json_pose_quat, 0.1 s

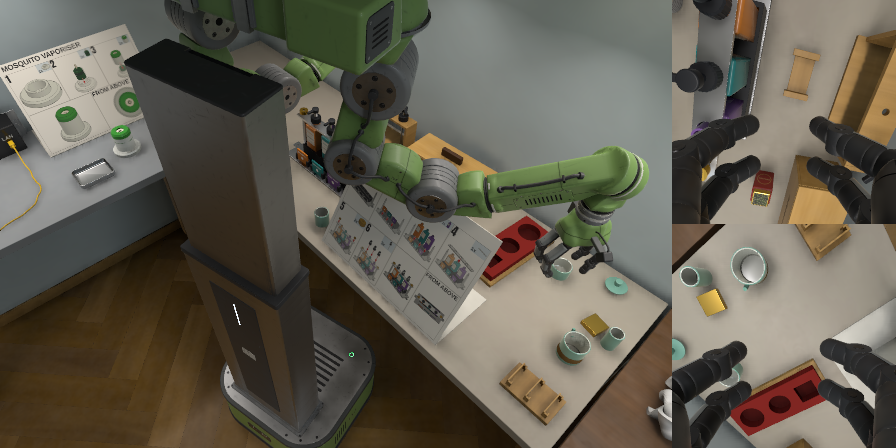R 228 -579 236, 0 0 -100, -65 76 0, 56, tips 18 -36 146, 18 36 147, -18 36 147, -18 -36 146. L 504 88 221, -1 0 -100, 100 -4 -1, 38, tips 19 27 146, 18 -27 147, -18 -27 146, -18 27 147. Base. Camera -528 -538 1039, 54 38 -75, 57 -82 -1
{"right": {"position": [0.228, -0.579, 0.236], "rotation": [0.001, -0.347, 0.938, 0.001], "gripper": 0.056, "thumb": [0.018, -0.036, 0.146], "index": [0.018, 0.036, 0.147], "middle": [-0.018, 0.036, 0.147], "ring": [-0.018, -0.036, 0.146]}, "left": {"position": [0.504, 0.088, 0.221], "rotation": [0.003, -0.722, -0.691, 0.002], "gripper": 0.038, "thumb": [0.019, 0.027, 0.146], "index": [0.018, -0.027, 0.147], "middle": [-0.018, -0.027, 0.146], "ring": [-0.018, 0.027, 0.147]}, "base": [0.000, 0.000, 0.000]}

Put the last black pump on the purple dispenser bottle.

{"right": {"gripper": 0.057, "ring": [-0.018, -0.037, 0.146]}, "left": {"position": [0.524, 0.076, 0.222], "rotation": [-0.001, -0.592, -0.806, -0.001], "thumb": [0.018, 0.028, 0.147], "index": [0.018, -0.028, 0.147], "middle": [-0.018, -0.028, 0.146], "ring": [-0.018, 0.028, 0.147]}, "base": [0.000, 0.000, -0.001]}
